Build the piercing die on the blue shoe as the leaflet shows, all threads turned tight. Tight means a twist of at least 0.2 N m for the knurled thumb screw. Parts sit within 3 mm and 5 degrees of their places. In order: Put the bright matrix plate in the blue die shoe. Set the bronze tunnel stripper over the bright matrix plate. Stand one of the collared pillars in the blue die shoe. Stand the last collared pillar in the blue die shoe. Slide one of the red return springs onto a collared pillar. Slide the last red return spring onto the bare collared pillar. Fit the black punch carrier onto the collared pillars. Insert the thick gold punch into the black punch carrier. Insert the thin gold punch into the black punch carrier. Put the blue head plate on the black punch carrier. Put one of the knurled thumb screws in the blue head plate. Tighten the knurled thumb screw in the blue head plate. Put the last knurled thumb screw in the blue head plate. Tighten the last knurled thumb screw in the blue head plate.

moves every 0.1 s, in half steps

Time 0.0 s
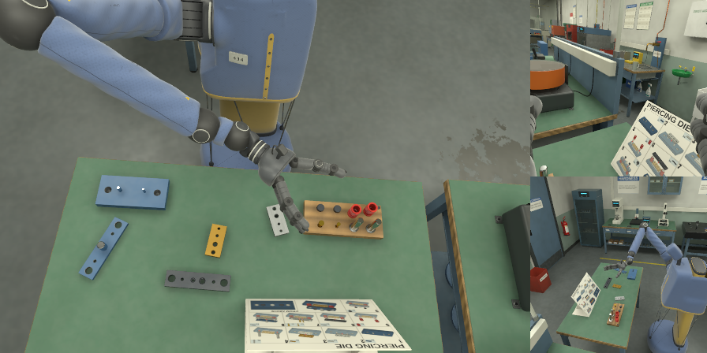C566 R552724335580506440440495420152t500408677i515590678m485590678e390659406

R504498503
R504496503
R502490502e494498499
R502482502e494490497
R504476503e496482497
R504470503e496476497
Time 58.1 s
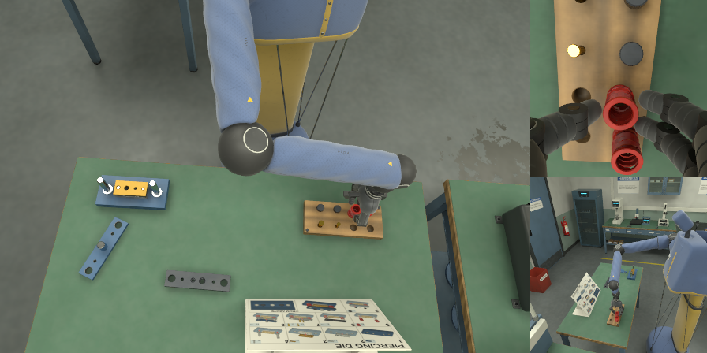C566 R604812357500600500505500600034t500472676i515529678m485528678e504684349

R502502502t500505500i500496500m500495500
Rt500505500i500496500m500495500
Rt500499500i500496500m500495500
Ri500496500m500501500
Rt500507498i500496499m500495498
R500494502t500520493i500490497m500488496
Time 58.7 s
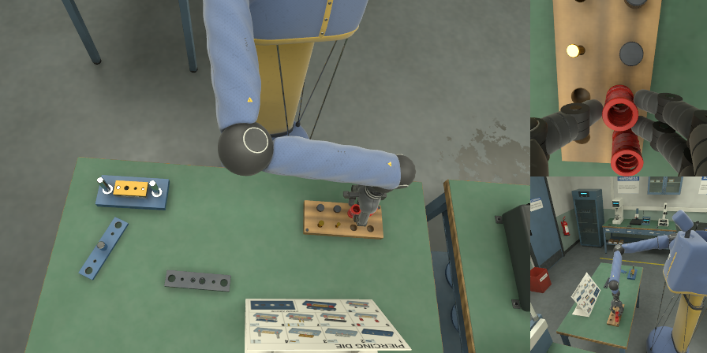C566 R604812357500600500505500600029t500473677i515525678m485524678e504684349

R498474502t500527489i500485494m500482493
R487454504498500500500t500520492i500487495m500485495
R458448508493500495500t500520492i500484494m500483494
R428448509485500490500i500484495e401456486
R403452511477500482500t500522491i500482494m500481493e372446490
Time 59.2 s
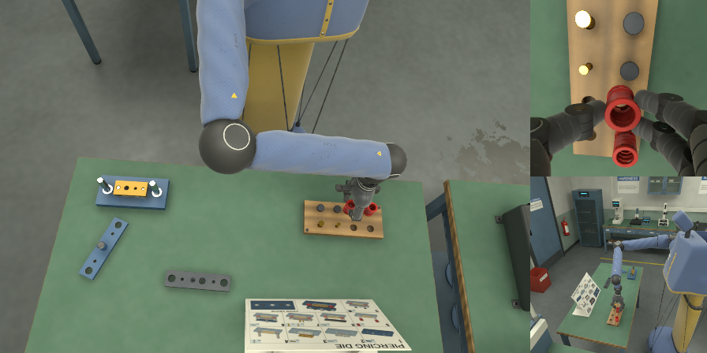C566 R594801358504600493506506600025t500477676i515525678m485524678e491676347

R392460515471500479500t500526489i500479493m500478492e358466502
R382466518469500481500e348484512
R380472517468500483500e349494523
R380474515471500489500e360496528
R382476514478502497500e372494530
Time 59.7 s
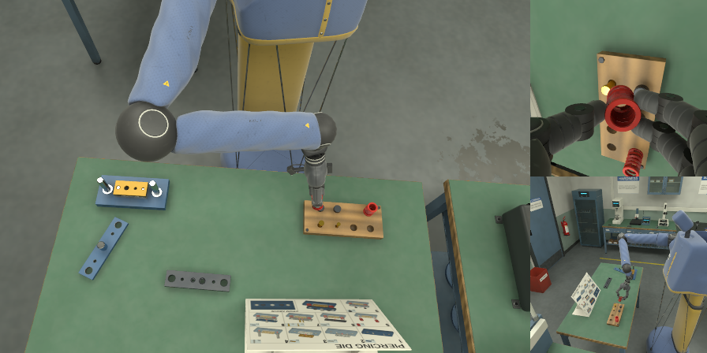C566 R562792361521592465509534594024t500478676i515525678m485524678e453670350

R382478514488502502500e381482536
R380478513494502509500e393474536
R381478511498502512500e396470540
R379480511498502512500e393472550
R377482511498504514500e396480554
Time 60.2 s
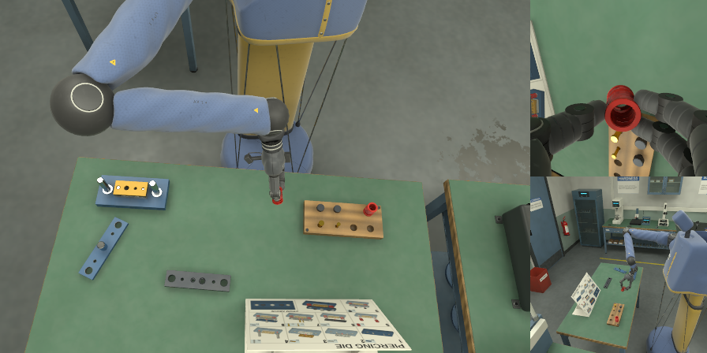C566 R528787364515590459508541591024t500478676i515525678m485524678e423664361

R379482511500504514500e396476558
R381484511506502515500e394472568
R381486511514502514500e392472578
R381484509516504515500e391472588
R379484509514502514500e394478595
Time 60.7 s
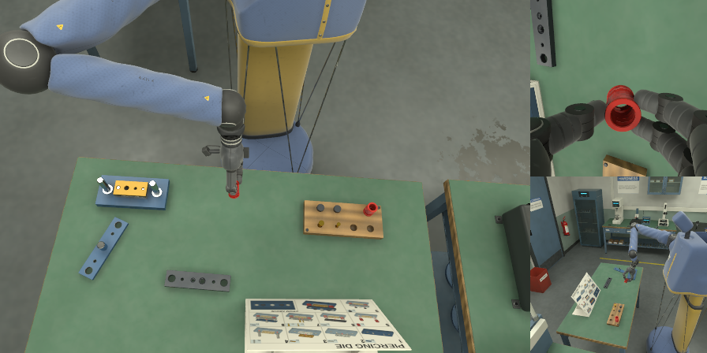C566 R494783366503594465506535594024t500478676i515525678m485524678e394657381

R379484509510502512500e392484604
R381490511506502511500e399498614
R377486511500502512500e404500620
R379490511496502512500e409508627
R381492511492502513500
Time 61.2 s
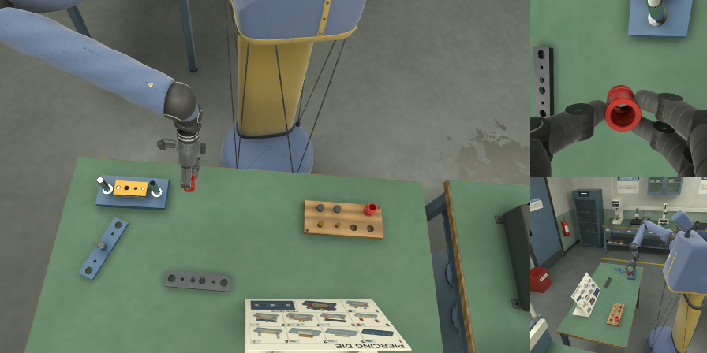C566 R459781369493595468503532595024t500478676i515525678m485524678e367655413

R380492513490502515500
R378492513494502515500
R381494511500504514500
R381496508511502506500
R384496506523502498500
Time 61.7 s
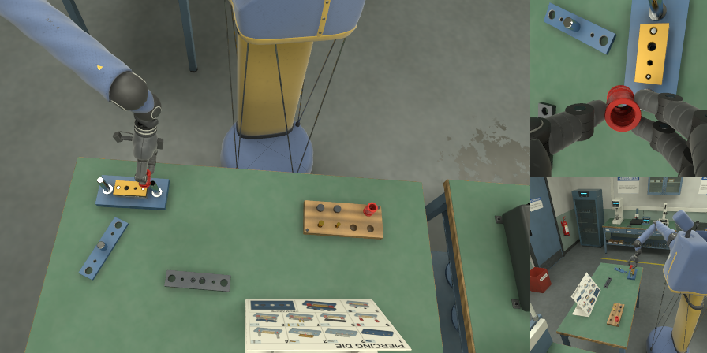C566 R425780372483593468502532595024t500478676i515525678m485524678e351661450

R379498507532502489500
R378502505537502484500
R384508506531500481500
R400514506525500484500
R432518505514500490500t500525489i500479492
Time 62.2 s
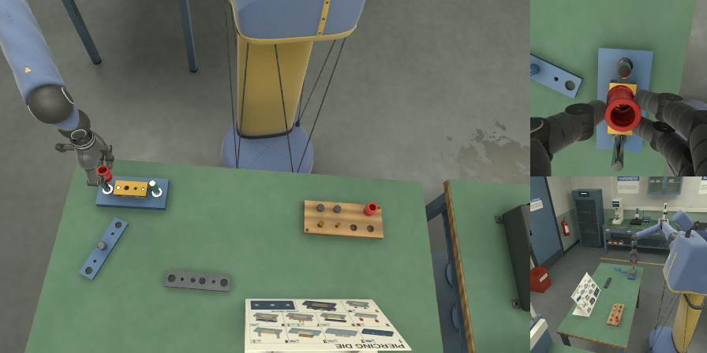C566 R393783374498600497504503600024t500478676i515525678m485524678e348663468

R463524502507500497500
R485516504
hold
hold
R502496502
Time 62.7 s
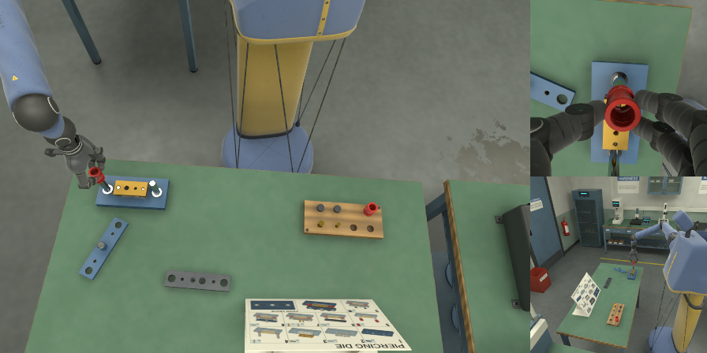C566 R387787374500600500504500600024t500478676i515525678m485523678e348663468

hold
R502500500502500500500
R502502498504500501500
R502502498504500501500
R502500500504500501500
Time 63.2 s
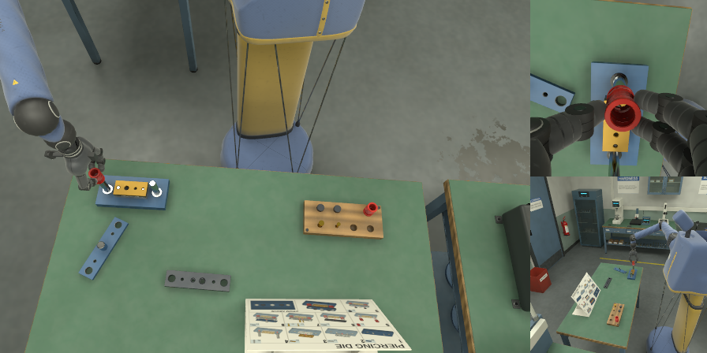C566 R387788373500600502504498600024t500478676i515525678m485523678e348663465

R502502502
R502504502
R502508502
R502510502
R502522502
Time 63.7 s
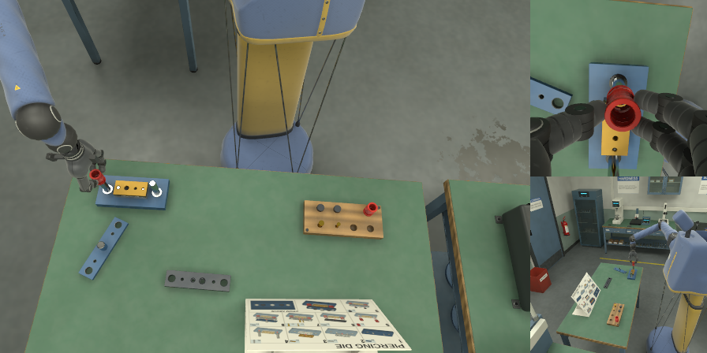C566 R387790374499600503504497600024t500478676i515525678m485523678e349663462

R504536503
R504548503
R502554502
R502552502
R502546502
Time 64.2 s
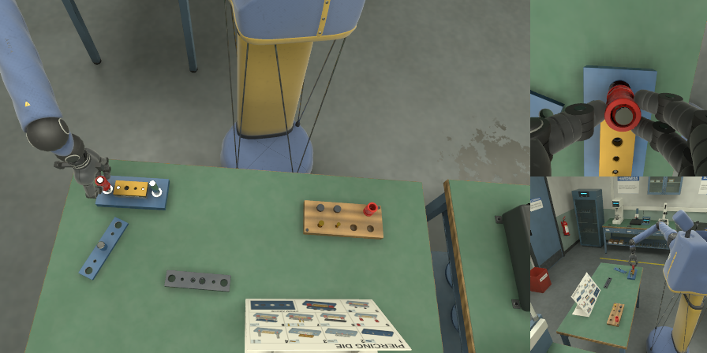C566 R387804373499600504504496600024t500478676i515525678m485524678e350663456

R501532504
R502516502
R502504502
hold
hold
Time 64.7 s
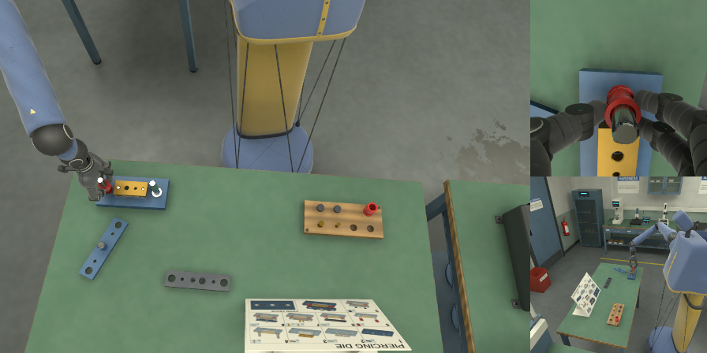C566 R387810374499600503504497600024t500478676i515525678m485523678e350664454

Rt500524490i500478492
hold
Rt500515495i500486496m500486496
R502494502t500503499i500498499m500498499
R504492503t500499500i500501500m500501500
R504492503t500498500i500503500m500503500
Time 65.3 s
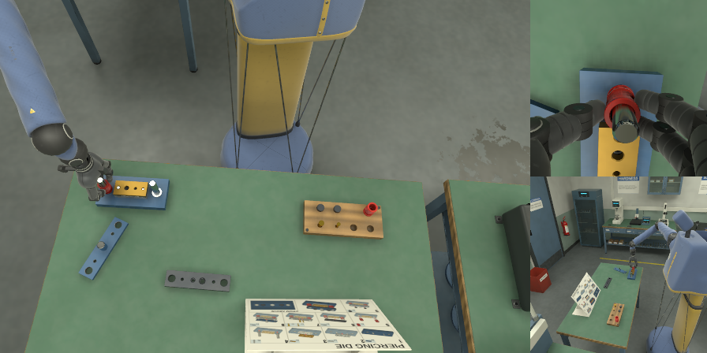C566 R387810373499600503504497600027t500476676i515526678m485525678e350664454

R502484502t500497500i500503500m500503500
R502462502t500494500i500506500m500506500
R502442502t500487500i500512500m500512500
R501432504t500488500i500509500
R510436502500500502500
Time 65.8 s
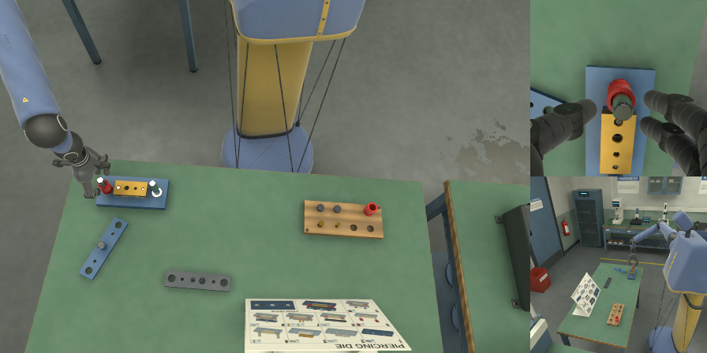C566 R387799374499600503504497600050t500464677i515536678m485536678e349663460

R530448501497500504500
R559462499491500507500
R589470498482500513500
R614476498471500518500
R626482500465498519500
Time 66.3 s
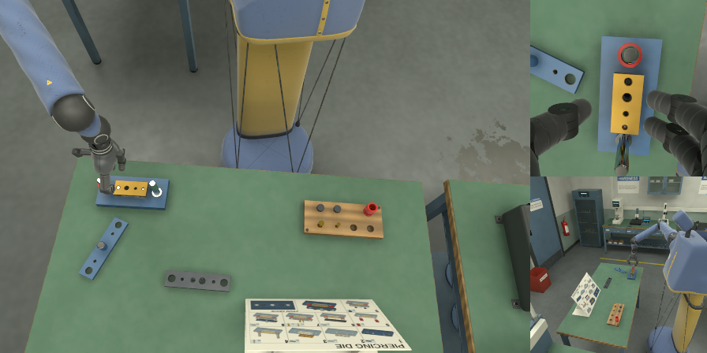C566 R406789372490599488504512599055t500461676i515538678m485538678e349662458

R627486502463498516500
R630488500466500509500e523502417
R628490498475498502500
R627490494485498496500
R628494496496498489500
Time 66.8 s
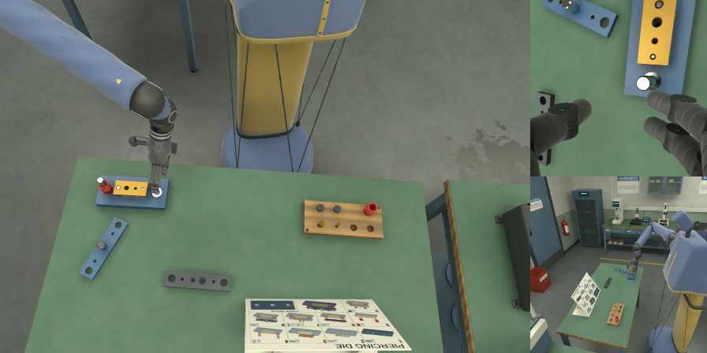C566 R441786370483591462501538592055t500461676i515538678m485538678e358664430

R624494495504498485500
R626494496511498483500e554498401
R626496496508498485500e567494397
R625496493504498488500
R625496493500498490500
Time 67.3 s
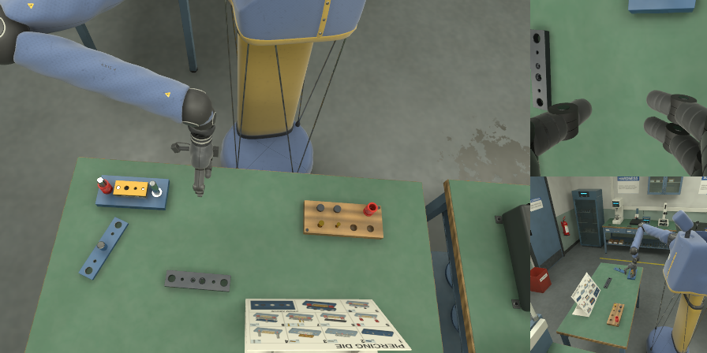C566 R475786368496594467505533594055t500461676i515538678m485538678e378664397

R626498496496498489500
R628500498490496486500e579520425
R626500498488496486500e580522432
R624500495492498487500e583526436
R628502496496498485500e586524443
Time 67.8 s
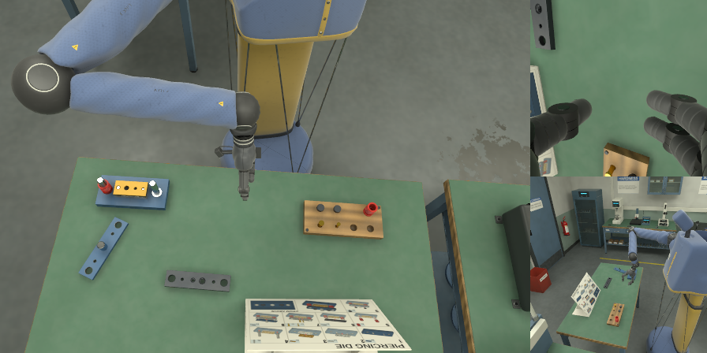C566 R511786366508591460507539592055t500461676i515538678m485538678e406669372

R626502496498496486500
R627504494500496488500
R624504495502498488500e581526460
R626504496502498488500e585524465
R626504496502498488500e582526470
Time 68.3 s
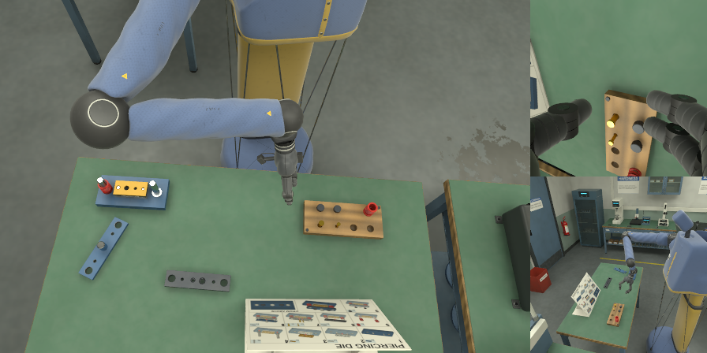C566 R546788364519590461509538592055t500461676i515538678m485538678e434675357

R628506496502496490500e583528473
R626508496504496490500e584524479
R625508493511498496500
R627510492520498503500
R625512491524500512500e624518483
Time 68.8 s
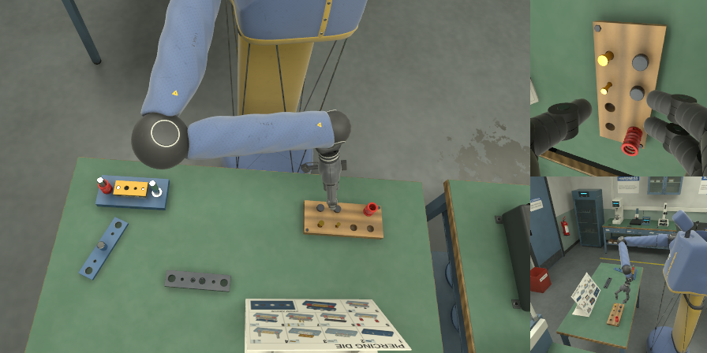C566 R581791362523593470509529595055t500461676i515538678m485538678e465680349

R619512491527500519500e635518489
R613514492531500523500
R608518493529500523500
R604522494523500522500
R577526498516500515500e621496515
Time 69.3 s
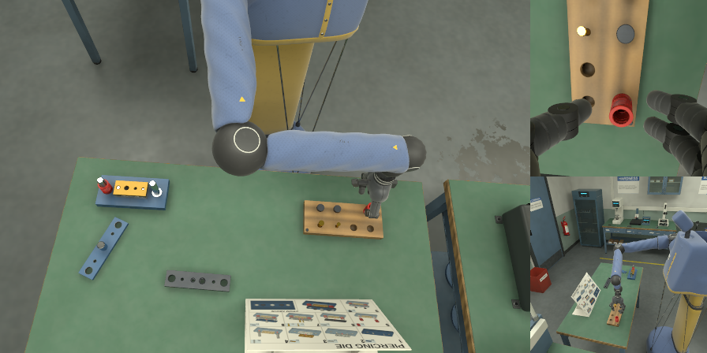C566 R611797359503600497505503600055t500461676i515538678m485538678e506683349

R550526502507500507500e579480511
R522516499e536488506
Re510498502
hold
hold
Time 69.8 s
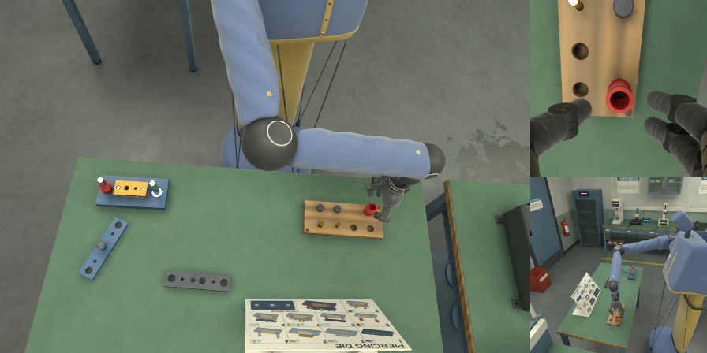C566 R618801359500600500505500600055t500461676i515538678m485538678e516680350

hold
hold
R502500502
R502500502
hold
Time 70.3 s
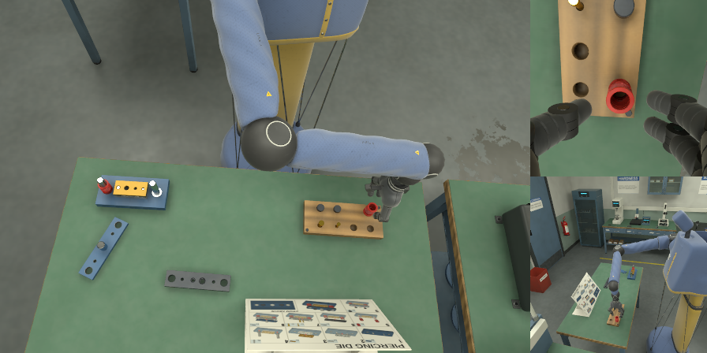C566 R618801359500600500505500600055t500461676i515538678m485538678e516680350

hold
R502512502t500505500i500495500m500495500e510492502
R504526503e524480502
R504532503t500505500i500495500m500495500e520496503
R502532502t500505500i500495500m500495500
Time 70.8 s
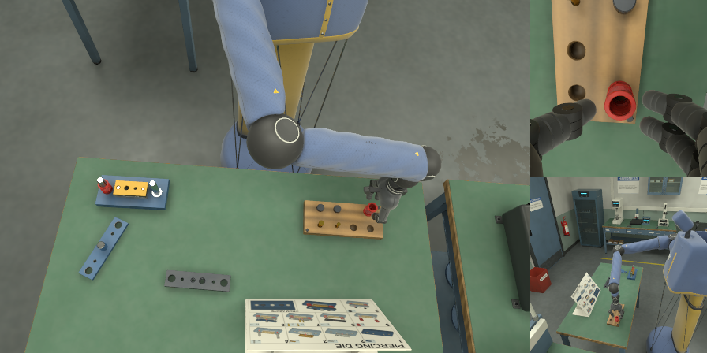C566 R618807359500600500505500600045t500466677i515533678m485534678e519678351

R500528502t500505500i500495500m500495500
R500526502t500505500i500495500m500495500
R500514502t500505500i500495500m500495500
Rt500505500i500495500m500495500
Rt500505500i500495500m500495500
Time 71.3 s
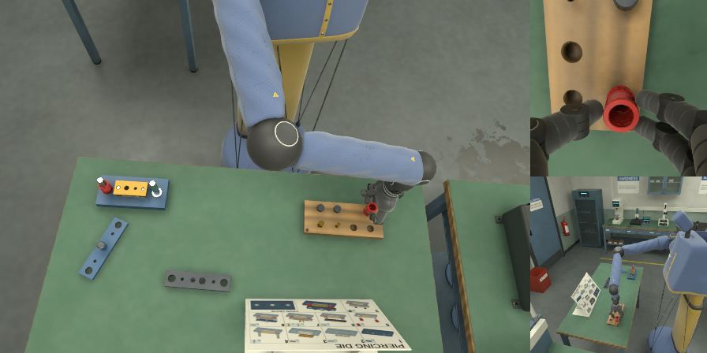C566 R618812359500600500505500600030t500473676i515526678m485526678e519682351

Rt500505500i500495500m500495500
Rt500499500i500495500m500495500
Rt500505498i500497499m500496499
R502496502t500516494i500489496m500489496
R498480502t500527489i500483493m500482493
R489462504t500528488i500480492m500480492
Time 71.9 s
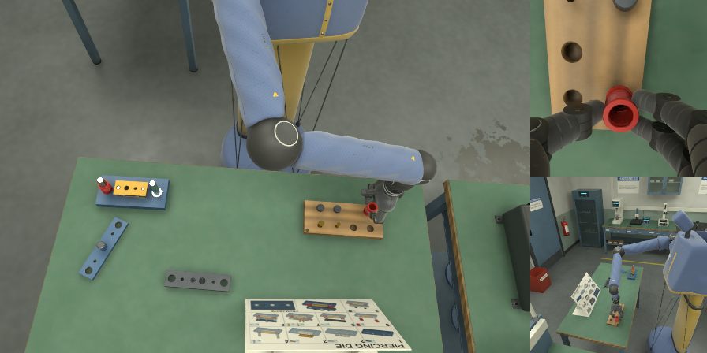C566 R618810359500600500505500600024t500476676i515523678m485523678e519681351

R461456506495500495500i500479492m500479492
R430458507488500488500e406466479
R405462509478500482500e380456479
R393466513471500477500e359464484
R382470518470500475500e343478493
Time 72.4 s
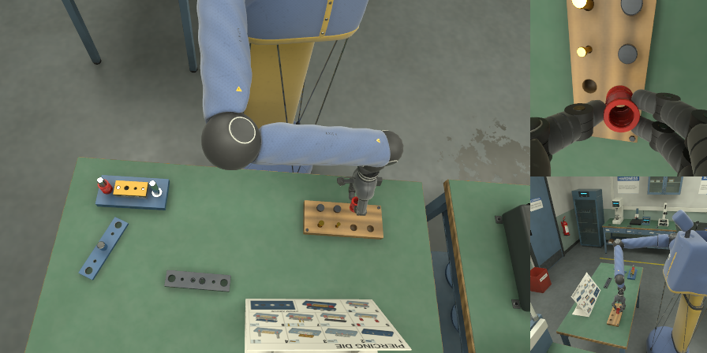C566 R598800361513598484506516599023t500477676i515523678m485523678e492671346

R380470515469500477500
R378472513472500485500
R378478513479502495500e372496516
R383478512488502502500e390482519
R381478511493502507500e395472522
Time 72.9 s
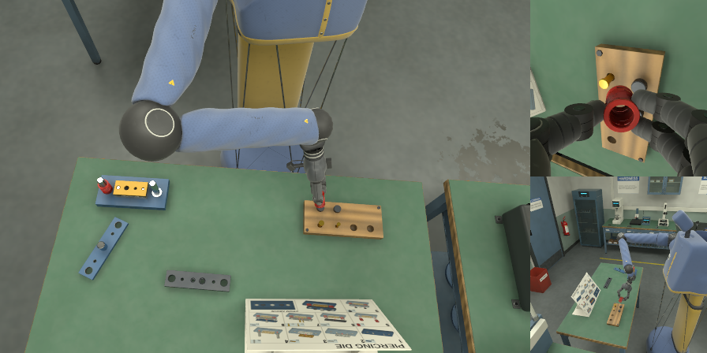C566 R564793363524589462510537593023t500477676i515523678m485523678e456667349

R381478511496502510500e398470528
R381480511498502512500e398472530
R379480509498502512500e399472537
R379482509498502512500e394470542
R379484511500504514500e397476547
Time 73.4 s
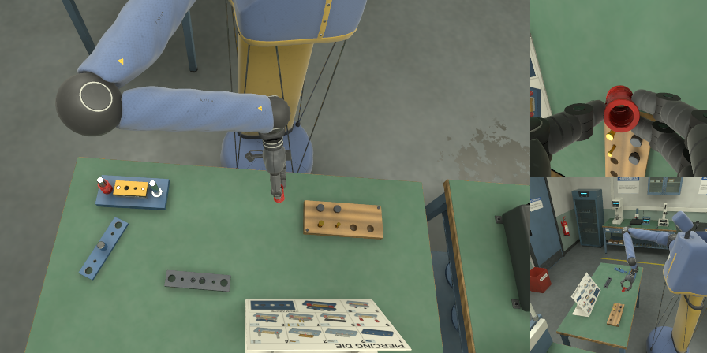C566 R530788366516590459508540591023t500477676i515523678m485523678e428660359

R379480509504504515500e392470558
R381484509510502516500e388470565
R381484509518502517500e391468574
R377484507518502515500e388468583
R379486507514502512500
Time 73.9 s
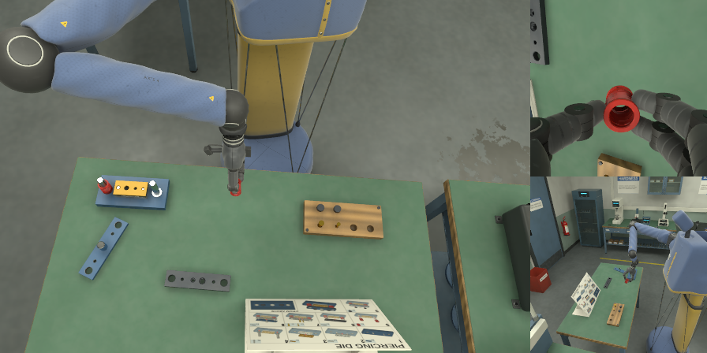C566 R495784368503595468505532595023t500477676i515523678m485523678e398651378

R379486509513502510500
R377488509511502510500e393498613
R381490508511502508500e402496618
R383492508515502506500
R381492508520500503500
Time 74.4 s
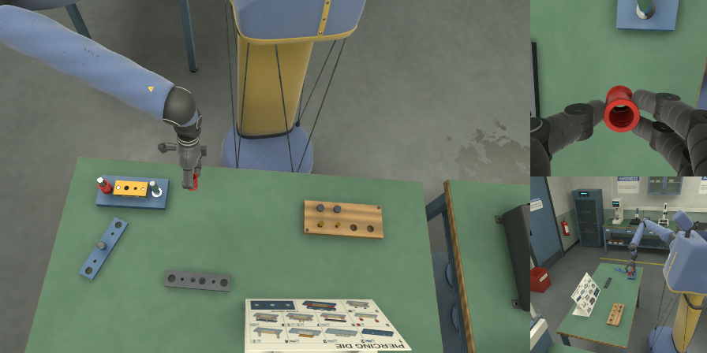C566 R461782370496598480504521598023t500477676i515523678m485523678e370650409

R380496505522500499500
R386502506523500496500e439538618
R398508506521500495500e457536592
R426516505515500496500
R459522502
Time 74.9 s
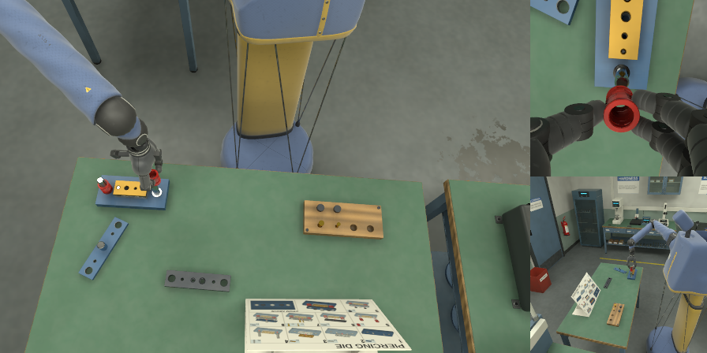C566 R432784372501600499504501600023t500477676i515523678m485523678e355657437

R486516500502500502500
hold
hold
R501496504
hold
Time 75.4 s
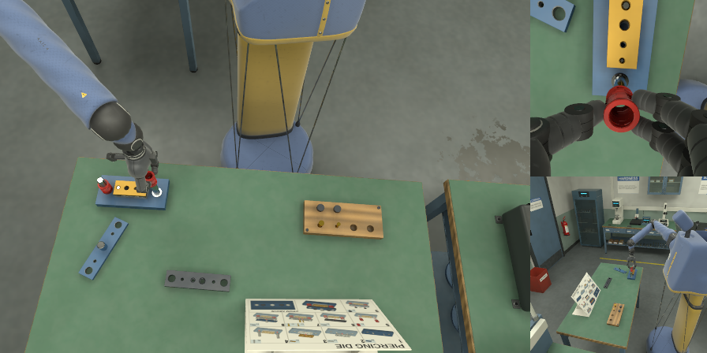C566 R430787372500600500504500600023t500477676i515523678m485523678e355658437

hold
R502500502502500498500
R502502502504500499500
R502502502504500499500
R504502503
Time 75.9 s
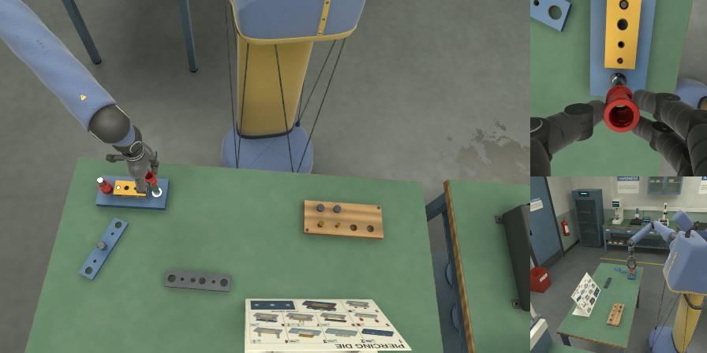C566 R429788372501600502504498600023t500477676i515523678m485523678e356658436

R504504503
R502506502
R502508502
R502514502
R502528502t500526489m500478491
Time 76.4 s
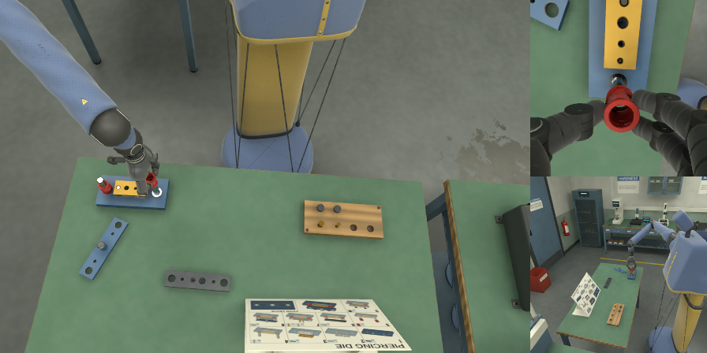C566 R430791372501600503504497600023t500477676i515523678m485523678e356658435

R502542502
R502554502
R502556502e508526487
R502552502e506530491
R501542504e503526496
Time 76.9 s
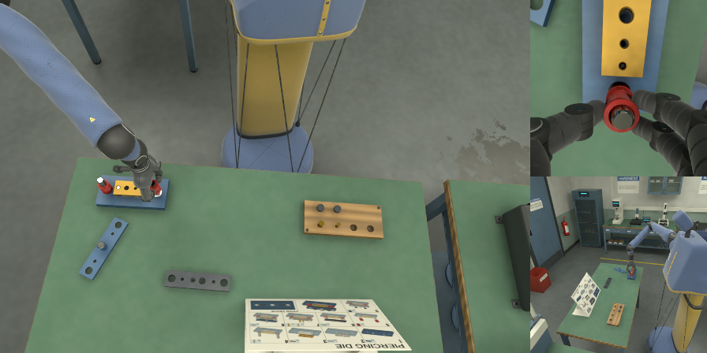C566 R430806372501600503504497600023t500477676i515523678m485523678e359663429

R501522504e505516497
R501510504e502510500
hold
hold
hold
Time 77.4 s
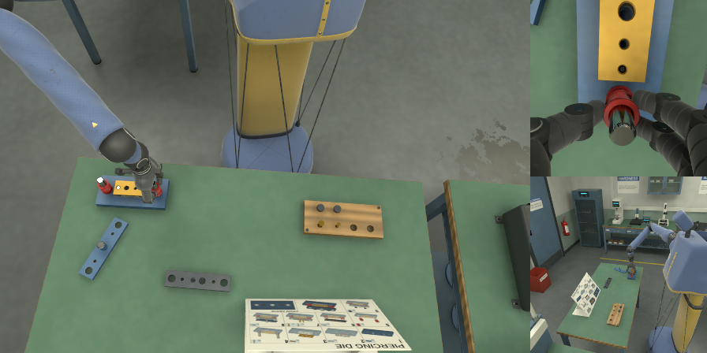C566 R429810372501600503504497600023t500477676i515523678m485523678e359665429

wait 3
R502494500
hold
hold
R502494502t500523491i500481493m500480493
Rt500511496i500491497m500491497
